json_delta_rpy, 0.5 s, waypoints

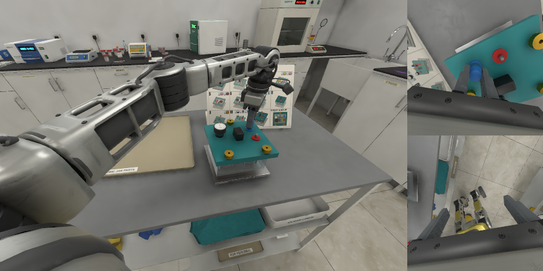R 330 -250 360, 0 0 -100, -29 -96 0, 110. L 600 130 148, 0 0 -100, -100 -3 0, 22. Base. Camera 115 43 454, 68 39 -62, 50 -86 0

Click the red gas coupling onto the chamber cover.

{"right": {"position": {"x": -0.4, "y": -0.1, "z": -0.2}}, "left": {"position": {"x": 0.8, "y": 0.5, "z": 2.0}, "grip": 0.36}, "base": {"forward": 0.0, "left": 0.1, "turn_left": 0.0}}
